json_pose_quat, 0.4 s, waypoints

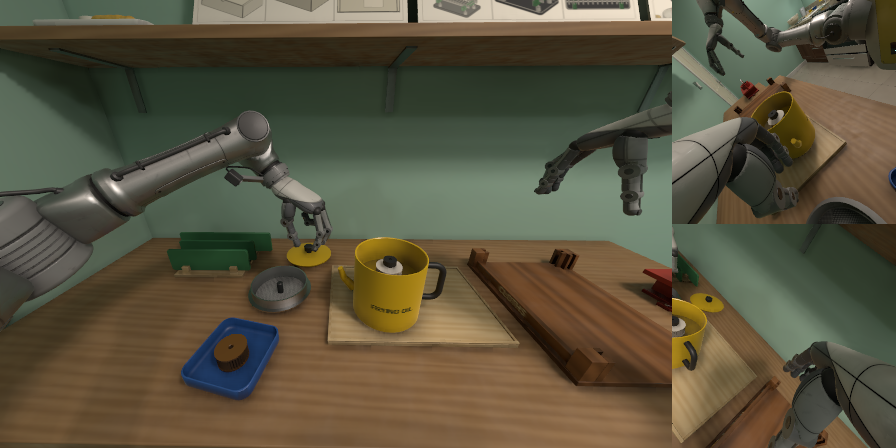R 409 -537 292, 0 0 -100, 100 0 0, 104, tips 9 -10 133, 25 112 135, 7 113 135, -11 113 131. L 596 -67 162, 1 -1 -100, 41 91 0, 28, tips 15 -29 134, 26 -73 135, 7 -73 135, -11 -43 71. Base. Head -14 24. Camera 144 -25 410, 89 -22 -41, -24 -97 0
{"right": {"position": [0.409, -0.537, 0.292], "rotation": [0.002, -0.707, -0.707, 0.000], "gripper": 0.104, "thumb": [0.009, -0.010, 0.133], "index": [0.025, 0.112, 0.135], "middle": [0.007, 0.113, 0.135], "ring": [-0.011, 0.113, 0.131]}, "left": {"position": [0.596, -0.067, 0.162], "rotation": [0.005, 0.212, 0.977, -0.002], "gripper": 0.028, "thumb": [0.015, -0.029, 0.134], "index": [0.026, -0.073, 0.135], "middle": [0.007, -0.073, 0.135], "ring": [-0.011, -0.043, 0.071]}, "base": [0.000, 0.000, 0.000], "head": [-0.243, 0.419]}

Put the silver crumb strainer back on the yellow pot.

{"left": {"position": [0.635, 0.005, 0.075], "rotation": [0.003, 0.133, 0.991, 0.001], "thumb": [0.015, -0.028, 0.134], "ring": [-0.011, -0.043, 0.072]}, "head": [-0.246, 0.421]}
